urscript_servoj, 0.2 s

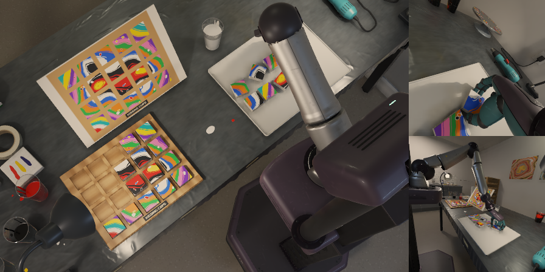R joints -3 59 -25 107 29 -11 17, 519 -206 24, 0 0 -100, 60 -80 0, 48, tips 15 14 125, 24 77 126, 6 77 126, -10 40 66, -22 39 60. Torso joints 709. Base. Camera -64 463 1448, 29 -17 -94, -51 -86 0
servoj([-0.0439, 1.0307, -0.4323, 1.8592, 0.5111, -0.1947, 0.3031])
rq_move(128)
set_thumb([0.015, 0.014, 0.125])
set_index([0.024, 0.077, 0.126])
set_middle([0.006, 0.077, 0.126])
set_ring([-0.010, 0.040, 0.066])
set_little([-0.022, 0.039, 0.060])
set_torso([0.709])
set_base([0.000, 0.000, 0.0000])

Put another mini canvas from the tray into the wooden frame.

rq_move(167)
set_thumb([0.015, 0.017, 0.124])
set_index([0.024, 0.075, 0.126])
set_middle([0.006, 0.075, 0.125])
set_ring([-0.010, 0.040, 0.065])
set_little([-0.021, 0.039, 0.059])
